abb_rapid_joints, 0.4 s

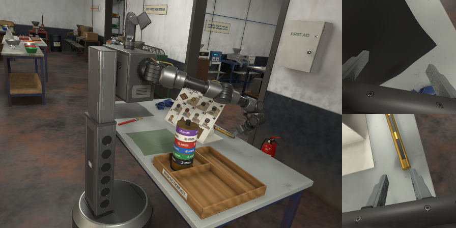R joints 80 38 -116 28 -56 64 8, 623 -450 47, 12 63 -77, 99 -10 7, 42. L joints 111 65 -123 144 -75 -5 105, 320 380 123, 0 -1 -100, 87 50 -1, 110. Torso joints 735. Base. Camera -649 -1288 654, 60 72 -34, 79 -60 12
T_ROB_R: MoveAbsJ [79.7,37.9,-116.4,27.6,-55.5,63.6,8.4], vmax, fine, tool0;
T_ROB_R: g_MoveTo 41.9;
T_ROB_L: MoveAbsJ [111.4,65.4,-122.6,143.8,-75.0,-5.0,105.1], vmax, fine, tool0;
T_ROB_L: g_MoveTo 110.0;
Set_torso [734.8];
Set_base [0.0,0.0,0.0];

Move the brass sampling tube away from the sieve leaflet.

T_ROB_R: MoveAbsJ [76.2,34.3,-110.9,26.0,-53.2,59.7,10.1], vmax, fine, tool0;
Set_base [0.0,-0.1,0.0];
